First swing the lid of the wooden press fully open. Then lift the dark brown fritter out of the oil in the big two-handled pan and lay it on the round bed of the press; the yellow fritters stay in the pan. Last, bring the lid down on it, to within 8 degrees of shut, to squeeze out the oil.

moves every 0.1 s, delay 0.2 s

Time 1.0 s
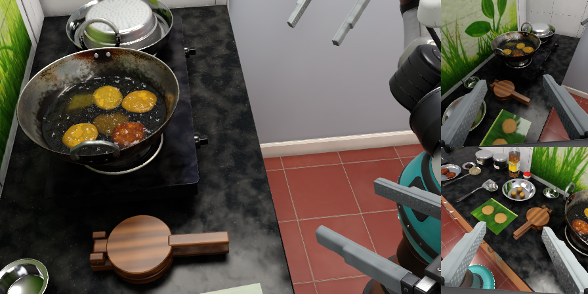C548 R540614419446555436426505567080e609635474 L533597318441538571577499564080e599624242

hold
R499501500
R496504500501501498500
R490510500502503494500
R484517500504505491500e484491504
R478523500506507488500e477490506
R474529500507508486500e473487506
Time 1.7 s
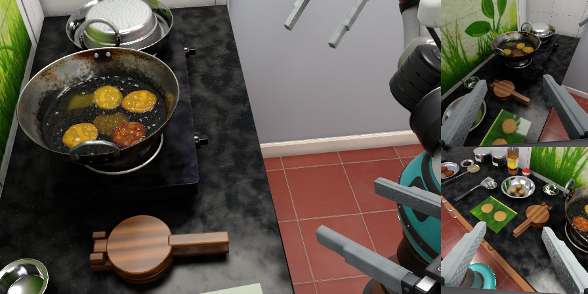C548 R538616419447558438427508568080e608633474 L533597318441538571577499564080e599624242

R471536499509510484500e468486505
R469541498510512484500e462487503
R467546497512514485500
R468549495513514486500
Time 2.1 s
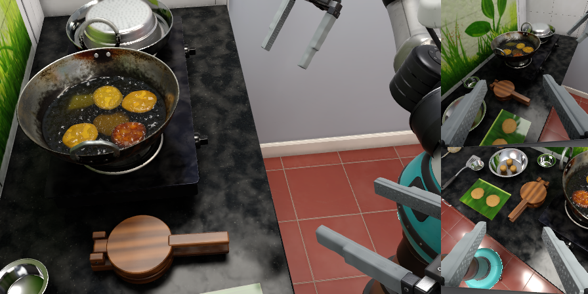C548 R526629419455574451439514578080e596628477 L533597318441538571577499564080e599625242

R470551492513514489500
R472552488513514492500
R476552483513514495500
R479551478511512498500
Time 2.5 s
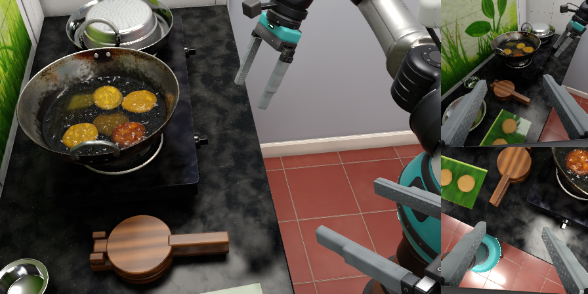C548 R512650417465590475459509591080e576624476 L533597318441538571577499564080e599625242

R483549473508511501500
R488545469505509503500
R493541466503508505500
R498536464500507506500
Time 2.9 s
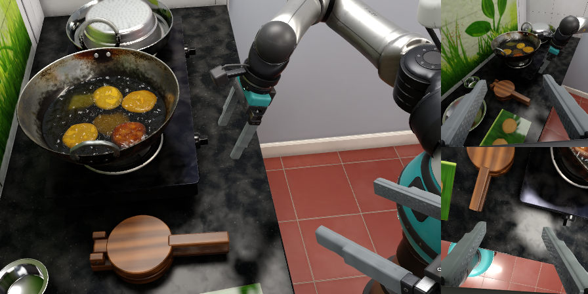C548 R502672408466594496477496597080e554629468 L533597318441538571577499564080e599625242

R502530464497505506500e477525476
R504525465496504505500e481526477
R505520468495503505500
R506516474495503504500
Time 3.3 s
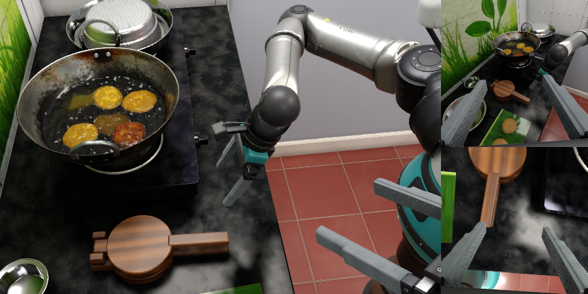C548 R500688393459591501488493599080e540639457 L533597318441538571577499564080e599624242

R506511481496502502500
R504506488497501501500
R502503494
hold
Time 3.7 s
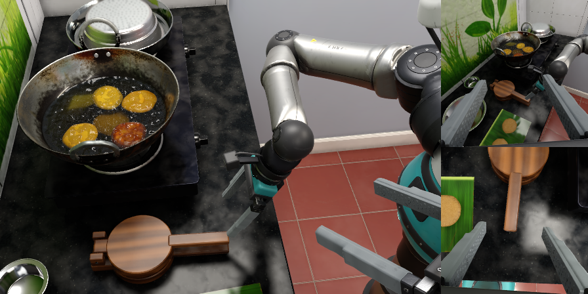C548 R503695381454589498493499600080e535648449 L533597318441538571577499564080e599624242

hold
R500502501500500500478
R500517502
R499532503500501500465
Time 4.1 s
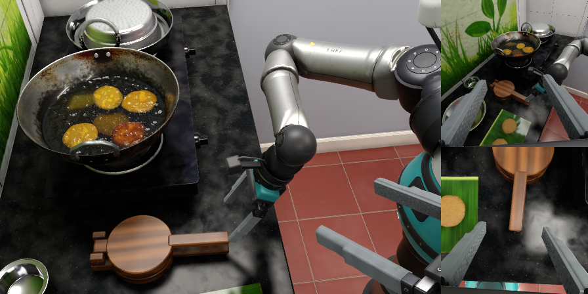C548 R503696379453588497493500600080e534649448 L533597318441538571577499564080e599624242

R497539502
R495538501500501500479
R492530500
R491521500
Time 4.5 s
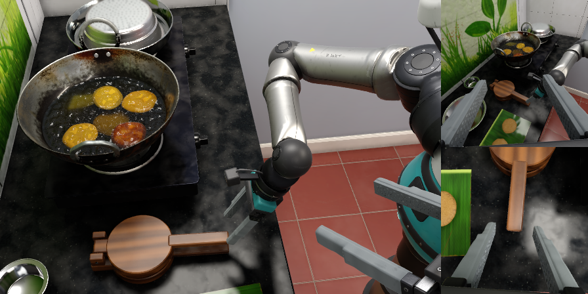C548 R502708380454588497494500600049e537654449 L533597318441538571577499564080e599624242

R495511500
hold
hold
R500500500500500501488
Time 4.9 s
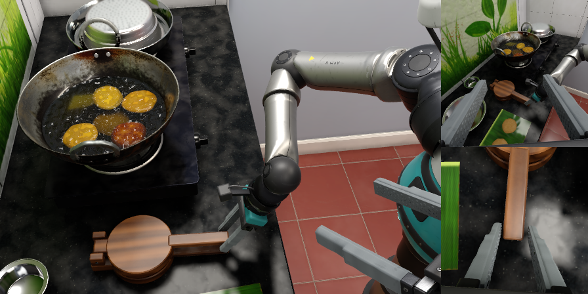C548 R499718381454589498495500600037e538658448 L533597318441538571577499564080e599624242

hold
hold
R500500500500500500493
hold
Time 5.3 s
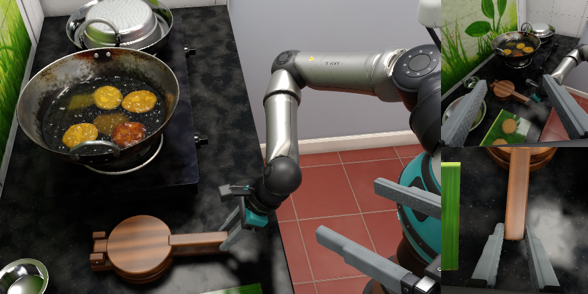C548 R499718380453588497494500600028e539658448 L533597318441538571577499564080e599624242

hold
hold
hold
R498483500500500501500e496490502
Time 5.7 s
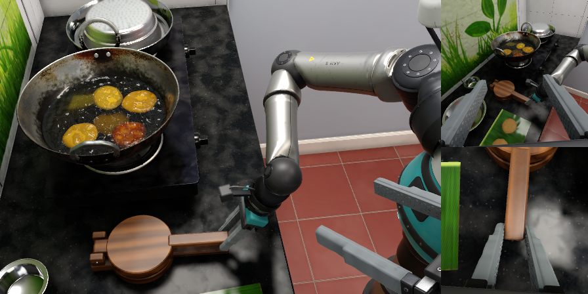C548 R499718380453588498494500600028e539658448 L533597318441538571577499564080e599624242

R495465500499500503500
R490453499499500505500
R486449499499500506504
R481448499499500506500
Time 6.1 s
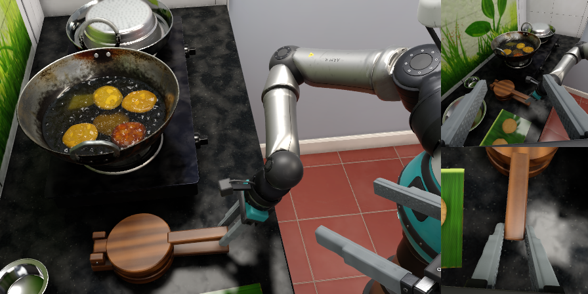C548 R499711381452587498494499600028e537654448 L533597318441538571577499564080e600624242

R477450499499500506500
R473452498499500506500e490477496
R469454498499501507500e490477495
R465457498499501507500
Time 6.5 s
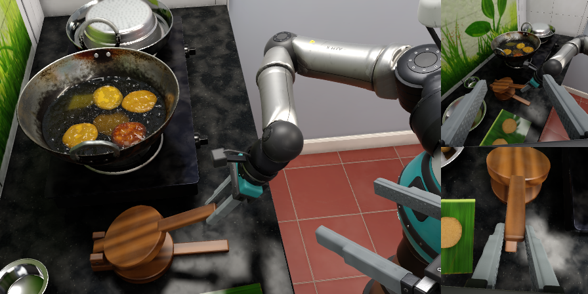C548 R492689380445584497494499600028e533646448 L533597318441538571577499564080e600624242

R461460498499500506500
R458464498499500506500
R456468498499501506500
R453472497499501507500
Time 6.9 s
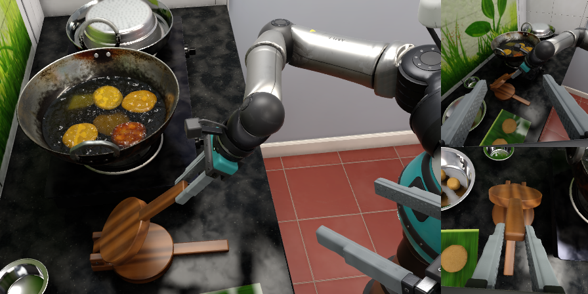C548 R477670379439579496494500600028e529637445 L533597318441538571577499564080e599624242

R451476497500501507500
R449482498500500507500
R447486498500500507500
R447492498500500507500
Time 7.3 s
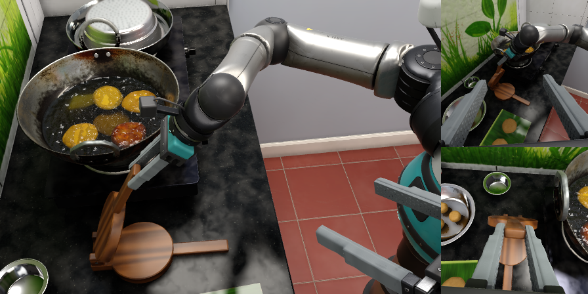C548 R458657378433574496494500600028e524632438 L533597318441538571577499564080e599624242

R446496498500500507500
R448501498500500506500
R452504498500501506500
R461506499501500505500
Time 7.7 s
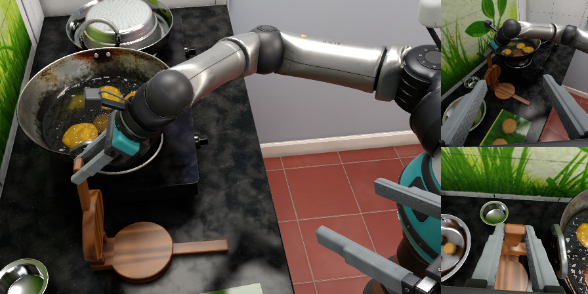C548 R435652376427568495494501600028e520631429 L533597318441538571576499564080e599624242

R470506499501500504500
R478505500501500503500
R484504500501500503500
R491502501
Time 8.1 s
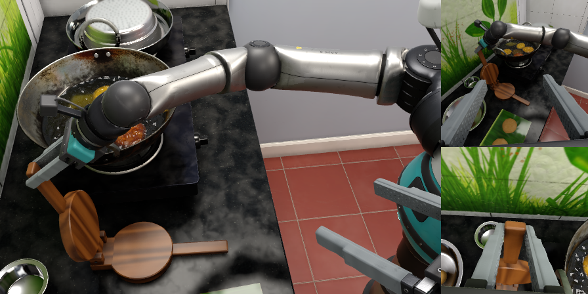C548 R417654375423564495495501600028e517631417 L533597318441538571576499564080e599624242

hold
hold
hold
R499501500501499500512
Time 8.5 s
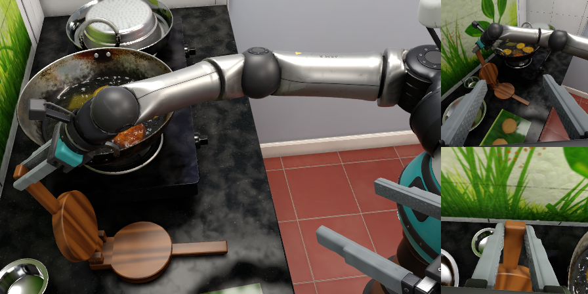C548 R413655375422562496495501600028e516631413 L533597318441538571577499564080e599624242

hold
hold
hold
R508495500500500500514
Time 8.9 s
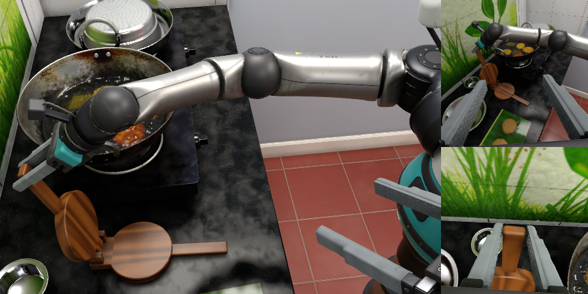C548 R413655375422562496494500600037e516631412 L533597318441538571577499564080e599624242

R522484502500500499500
R531478511500501496516
R535480524500502493500
R534485535500502491509e511488537
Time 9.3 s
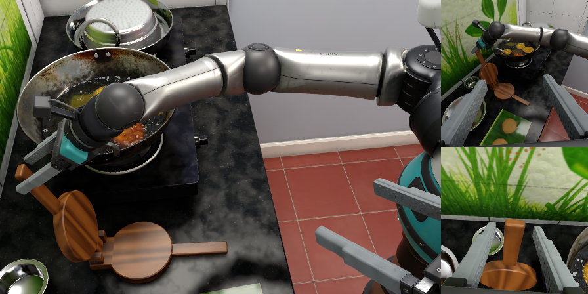C548 R417652376422563496494500600054e517630417 L533597318441538571577499564080e599624242

R530490544500502490500
R528496548500503489506
R527501548500503488500
R527508548500502488500
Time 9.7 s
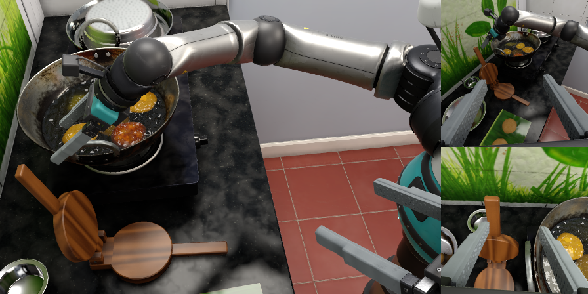C548 R432645390430571498497500600072e521626432 L533597318441538571577499564080e600624242

R527514547500502489500
R527521546500503489500
R525525543500503489500
R521531538500502490500
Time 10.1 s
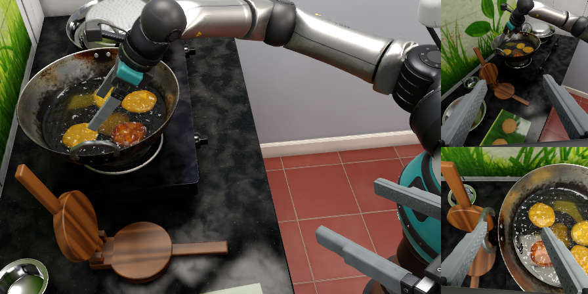C548 R442647408440580500500501600078e529626446 L533597318441538571577499564080e600624242

R515536533500502491500
R506540525500502493500
R495542515
R489539506
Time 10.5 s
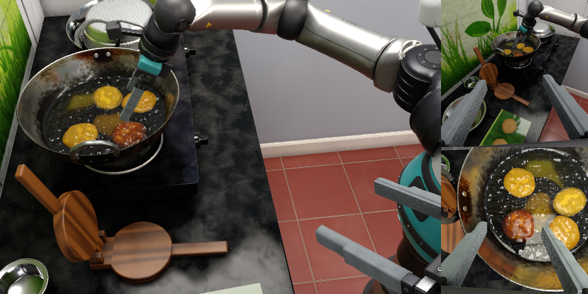C548 R453661427455589502505501600078e537630455 L533597318441538571577499564080e600624242

R488534502
R491524501
R496511500
R499502500500500500500
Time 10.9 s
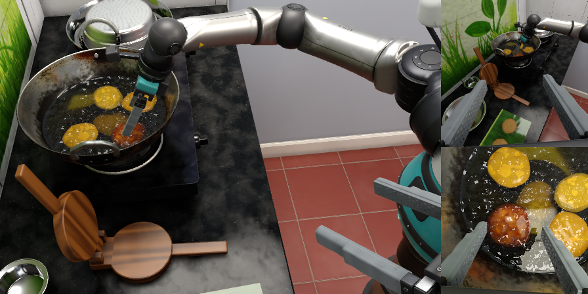C548 R449678432457590502506500600078e537635455 L533597318441538571577499564080e600624242

hold
hold
R501502498500500500496
R502505496500499500500
R502506496
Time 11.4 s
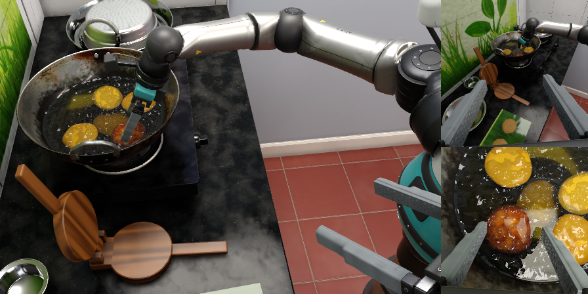C548 R448681432458591502505500600078e536637454 L533597318441538571577499564080e600624242

R501506497500499500507
hold
R500501499
hold
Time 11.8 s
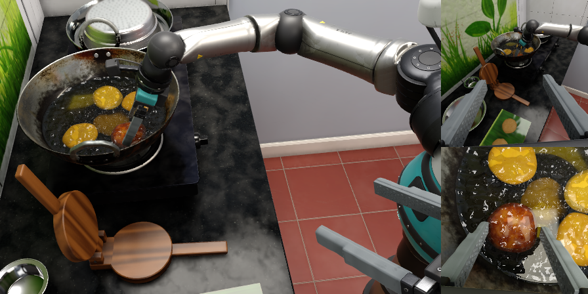C548 R449683430458591502504500600077e536638454 L533597318441538571577499564080e600624242

hold
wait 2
R499502499
R498505498
R497509498
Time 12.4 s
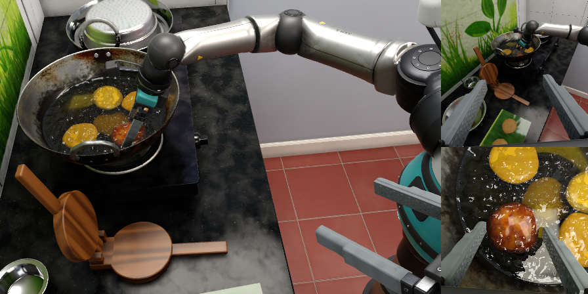C548 R449683430458591501504500600080e536638454 L533597318441538571577499564080e600624242

R496511500
R496510501
R497508501
R498507504
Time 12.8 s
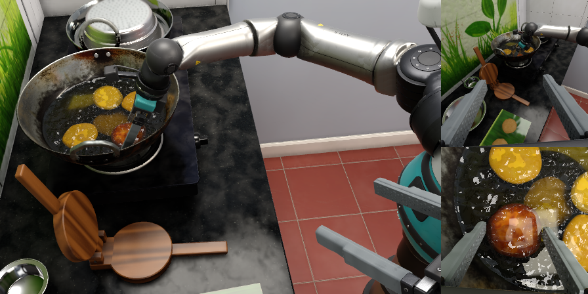C548 R448687429458591502504500600080e535639453 L533597318441538571577499564080e600624242

R498509507
R498510509
R498509509501500499490
R499508507502501499470
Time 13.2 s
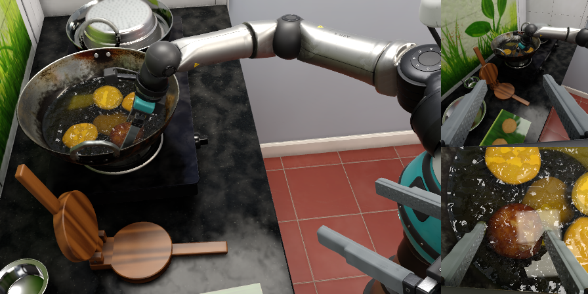C548 R447689431457590501504501600080e535640453 L533597318441538571577499564080e600624242

hold
hold
hold
R499501501501500500495
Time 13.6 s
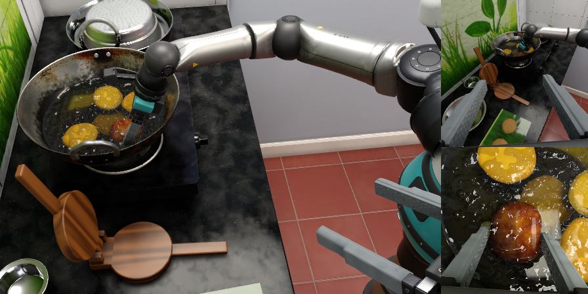C548 R446690432458591500504501600062e536640453 L533597318441538571577499564080e600624242

hold
R500500500
R500498500
R501488500
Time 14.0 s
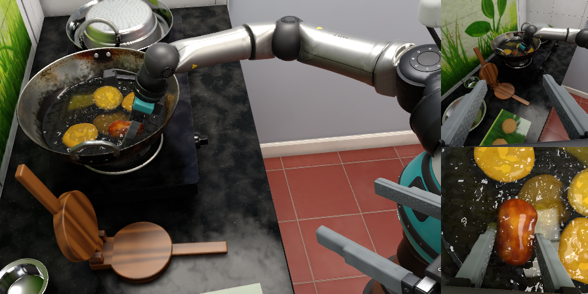C548 R446691433458591501504500600048e535640452 L533597318441538571577499564080e600624242

R502477500
R503471500500500500503
R503470499
R503473500
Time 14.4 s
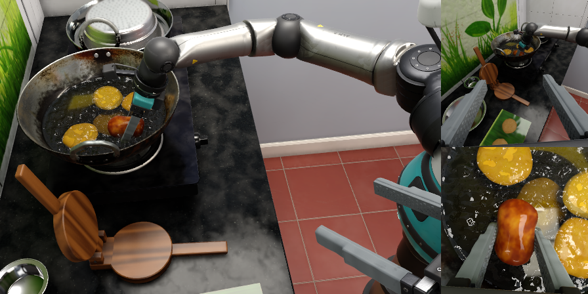C548 R447686433458591502504500600048e535639453 L533597318441538571577499564080e600624242

R503478500500500500497
R501487500
hold
hold
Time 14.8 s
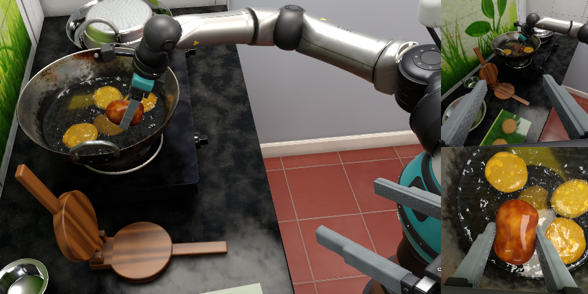C548 R448676433458591502504500600052e536634454 L533597318441538571577499564080e600624242

hold
hold
hold
R504483497
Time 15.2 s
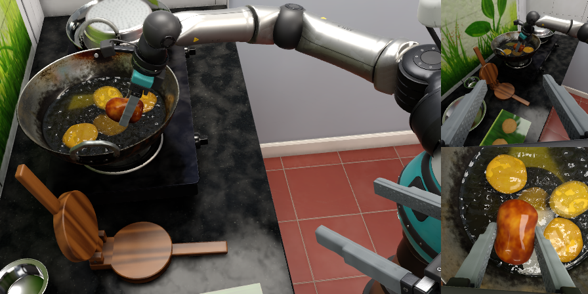C548 R448674433458591502504500600049e535634454 L533597318441538571577499564080e600624242

R509466492500499500500
R514460483
R519464474500498500500
R522475464500497500500e498488498
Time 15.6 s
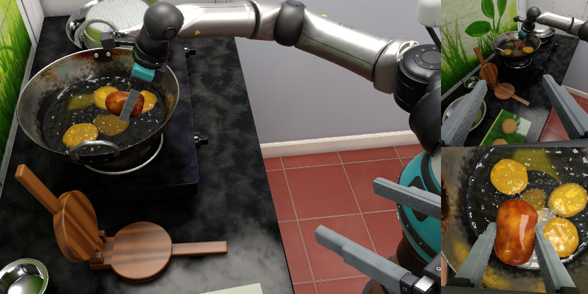C548 R450666431458591501503500600049e535631454 L533597318441538571577499564080e600624242

R524486456500497499500
R525493452500496499500
R524497451500496500500
R520505452499496500500
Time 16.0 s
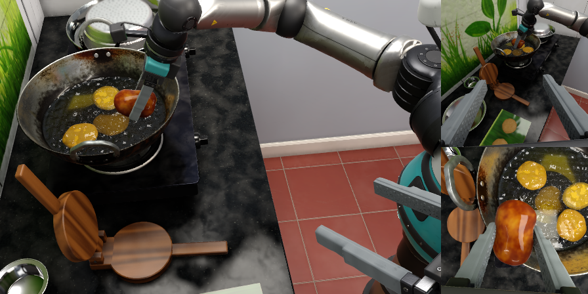C548 R459655416458591500500500600049e534627453 L533597318441538571577499564080e600624242

R516516454499496499500
R508531462500495499500
R500542471500495500500
R494548480499496500500
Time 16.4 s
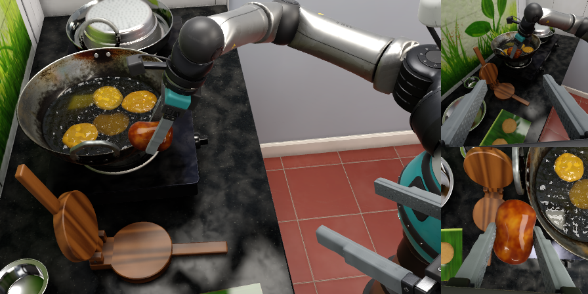C548 R468657395457590498494500600049e530628447 L533597318441538571577499564080e600624242

R491550485499497500500
R489551488500497500500
R489551489500497500500
R489550489499496500500
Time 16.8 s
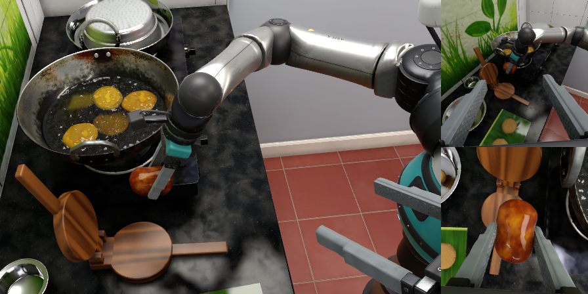C548 R466675386458591495488500599049e528637443 L533597318441538571577499564080e600624242

R489548490
R490541491500497501500e498514489
R493532493
R496517497
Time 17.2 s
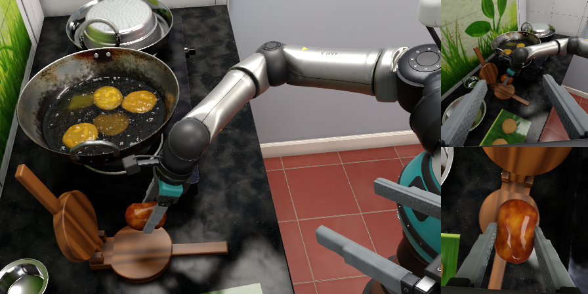C548 R461700381459591493483500599049e527647438 L533597318441538571577499564080e600624242

hold
hold
hold
hold
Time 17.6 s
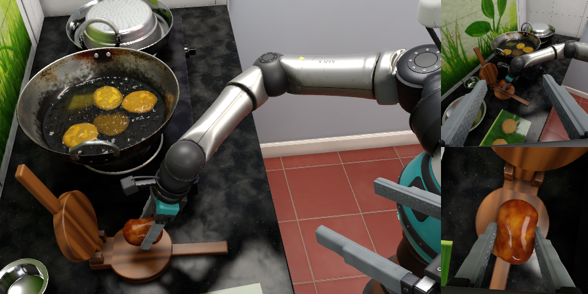C548 R458709379458591492481500598049e526650435 L533597318441538571577499564080e599624242

hold
R496509499
R492518498
R491522497
